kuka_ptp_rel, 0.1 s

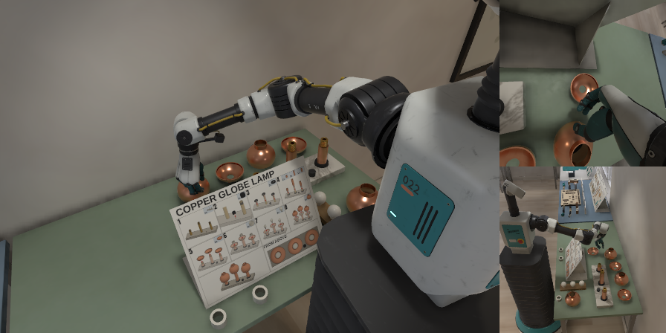R joints -11 71 79 85 -71 -72, 279 -619 133, -22 -36 -91, 47 77 -42, 23, tips 15 28 125, 23 66 126, 7 66 125, -10 40 66, -21 39 60. Torso joints 457. Base. Camera 372 196 857, -24 -73 -64, -93 35 -5

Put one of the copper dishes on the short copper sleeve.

PTP_REL {A1 -4.80, A2 1.40, A3 -0.88, A4 1.42, A5 3.71, A6 -3.41}
